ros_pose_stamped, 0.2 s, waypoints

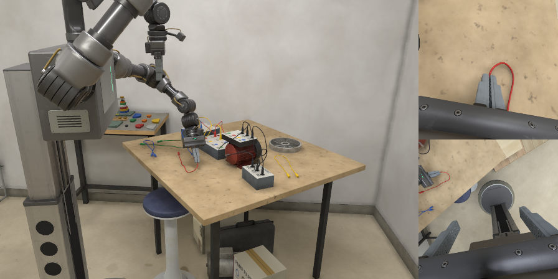R 311 55 524, 0 0 -100, 0 -100 0, 110. L 462 359 47, 12 -51 -85, -97 -22 0, 1. Base. Camera 366 -1183 709, 10 94 -34, 99 -10 0
right_pose: {position: {x: 0.3113, y: 0.0551, z: 0.5238}, orientation: {x: 1.000, y: 0.000, z: 0.000, w: 0.000}}
right_gripper: {position: 0.1100}
left_pose: {position: {x: 0.4619, y: 0.3592, z: 0.0465}, orientation: {x: 0.753, y: -0.601, z: 0.212, w: 0.167}}
left_gripper: {position: 0.0014}
base: {forward: 0.0000, left: 0.0000, turn_left: 0.000}

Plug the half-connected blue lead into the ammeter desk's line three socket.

right_pose: {position: {x: 0.3118, y: 0.0545, z: 0.5237}, orientation: {x: 1.000, y: 0.000, z: 0.000, w: 0.000}}
left_pose: {position: {x: 0.4760, y: 0.2829, z: 0.0493}, orientation: {x: 0.753, y: -0.601, z: 0.211, w: 0.168}}
left_gripper: {position: 0.0013}
base: {forward: 0.0001, left: 0.0000, turn_left: -0.001}
